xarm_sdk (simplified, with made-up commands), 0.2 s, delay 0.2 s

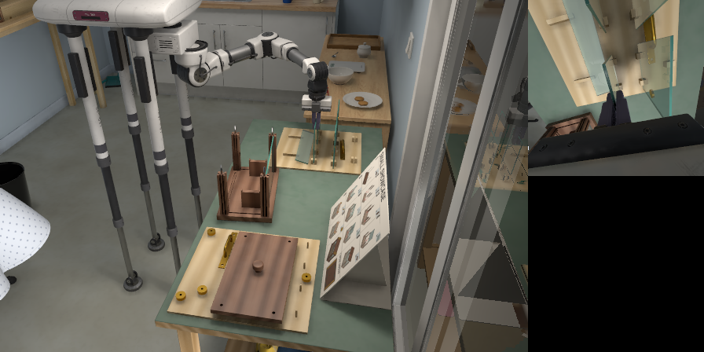R 739 -19 161, 2 0 -100, 100 2 2, 3. Base. Camera 873 -1618 965, -18 82 -55, 98 20 -1
arm.set_servo_cartesian([739.3, -18.9, 161.2, 179.1, 0.0, 90.9])
arm.set_gripper_position(27)
base.move(0.0, 0.0, 0.0)

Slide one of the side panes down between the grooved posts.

arm.set_servo_cartesian([738.7, -19.6, 243.3, 179.1, 0.1, 90.7])
arm.set_gripper_position(0)
